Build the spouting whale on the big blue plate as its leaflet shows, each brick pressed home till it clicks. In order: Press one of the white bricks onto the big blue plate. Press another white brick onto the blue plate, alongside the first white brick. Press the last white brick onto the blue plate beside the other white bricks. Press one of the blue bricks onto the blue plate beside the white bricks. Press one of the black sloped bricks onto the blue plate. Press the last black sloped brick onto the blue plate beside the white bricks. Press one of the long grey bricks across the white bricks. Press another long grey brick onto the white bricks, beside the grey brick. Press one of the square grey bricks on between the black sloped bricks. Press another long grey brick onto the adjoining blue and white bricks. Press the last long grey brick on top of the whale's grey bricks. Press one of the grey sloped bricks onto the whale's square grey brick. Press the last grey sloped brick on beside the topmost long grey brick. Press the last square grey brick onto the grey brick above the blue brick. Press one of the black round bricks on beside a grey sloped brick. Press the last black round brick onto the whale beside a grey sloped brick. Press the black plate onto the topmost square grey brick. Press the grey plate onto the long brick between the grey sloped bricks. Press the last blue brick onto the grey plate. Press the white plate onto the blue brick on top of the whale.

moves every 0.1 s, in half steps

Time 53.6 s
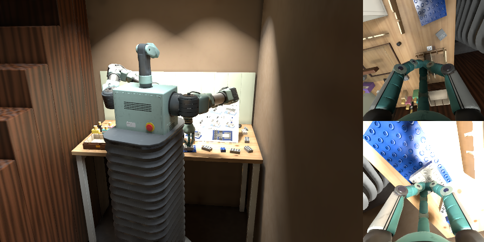C521 R508697664501600501591499541000t500497645i503506646m493504647e567610639 L455666683500600500519500402000t500506646i507495647m493495646e390585698

R505468493
R503466494
Rt500527480i468478468
R499486494
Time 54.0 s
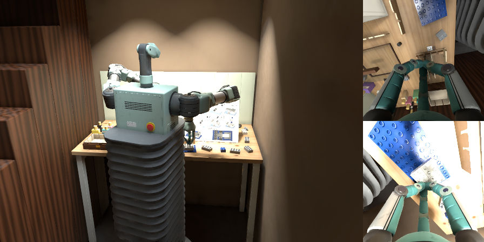C521 R508693664501600500592499540000t500497646i504506646m494504647e568607639 L455666683500600500519500402000t500506646i507495647m493495646e390584698

hold
hold
hold
Rt500524482i470479471m532481470 B501496505
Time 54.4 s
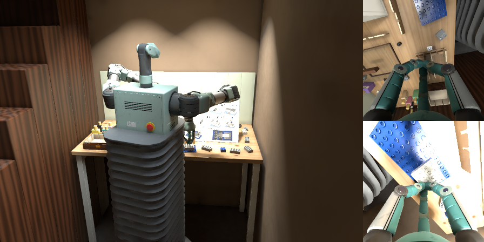C521 R508693664501600500592499540000t500497646i504506646m494504647e568606639 L455666683500600500519500402000t500506646i507495647m493495646e390584698

R499498498t500519487i476483480m526485479 B506485518
Rt500512492i483488487m519490487 B512470537
Rt500506496i491493494m511495493 B518457553
Rt500501499i498497499m504499498 B521450562
